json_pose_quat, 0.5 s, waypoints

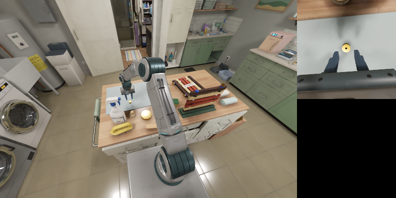R 626 153 69, -1 1 -100, -2 100 1, 36. Base. Head -14 48. Camera 0 131 725, 65 -16 -74, -24 -97 0
{"arm": {"position": [0.626, 0.153, 0.069], "rotation": [0.003, 0.009, -1.000, -0.004], "gripper": 0.036}, "base": [0.000, 0.000, 0.000], "head": [-0.245, 0.838]}

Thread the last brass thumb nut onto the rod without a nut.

{"arm": {"position": [0.626, 0.152, 0.021], "rotation": [0.003, 0.013, -1.000, -0.004]}}
